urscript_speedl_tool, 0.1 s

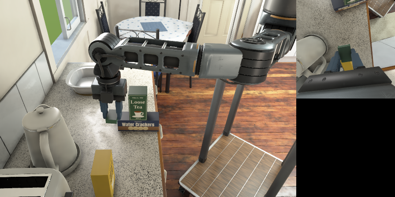R -109 459 545, 0 100 1, 100 0 -8, 35. Camera 694, 1 59 81, 100 -1 0

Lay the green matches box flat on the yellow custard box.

speedl(in_tool([-0.213, -0.037, 0.058, -0.06, -0.05, -0.21]), a=5)
rq_move(170)
